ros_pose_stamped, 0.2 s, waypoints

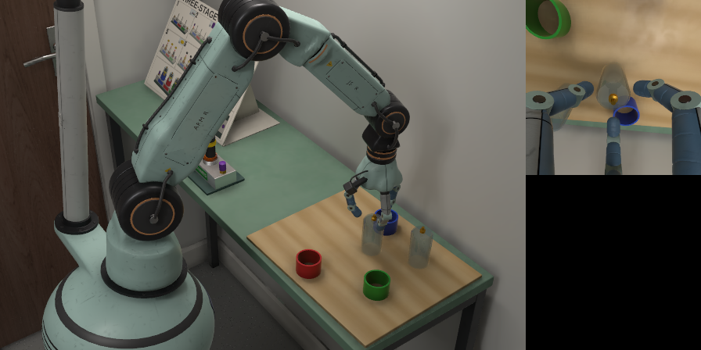R 439 -121 957, -1 0 -100, 37 93 0, 54, tips 0 -35 146, 31 17 146, -30 18 146. Base. Camera -465 -1045 1991, 45 67 -59, 83 -56 -1
pose: {position: {x: 0.4388, y: -0.1211, z: 0.9570}, orientation: {x: -0.191, y: -0.982, z: -0.001, w: 0.003}}
gripper: {position: 0.0540}
thumb: {thumb_x: 0.0000, thumb_y: -0.0348, thumb_z: 0.1462}
index: {index_x: 0.0310, index_y: 0.0172, index_z: 0.1461}
middle: {middle_x: -0.0300, middle_y: 0.0175, middle_z: 0.1461}
base: {forward: 0.0000, left: 0.0000, turn_left: 0.000}

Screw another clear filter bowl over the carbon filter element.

pose: {position: {x: 0.4394, y: -0.1214, z: 0.9436}, orientation: {x: -0.198, y: -0.980, z: 0.000, w: 0.003}}
gripper: {position: 0.0536}
thumb: {thumb_x: 0.0000, thumb_y: -0.0346, thumb_z: 0.1462}
index: {index_x: 0.0313, index_y: 0.0172, index_z: 0.1460}
middle: {middle_x: -0.0295, middle_y: 0.0188, middle_z: 0.1461}
base: {forward: 0.0004, left: -0.0004, turn_left: 0.000}
